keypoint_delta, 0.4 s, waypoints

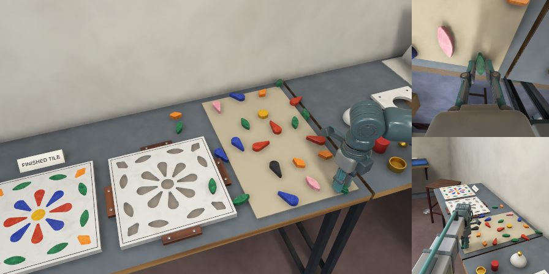R 338 753 574, 0 100 0, 86 0 51, 20. Base. Camera 780, -3 70 71, 100 4 0

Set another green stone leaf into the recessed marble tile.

R499484501508500505492500494
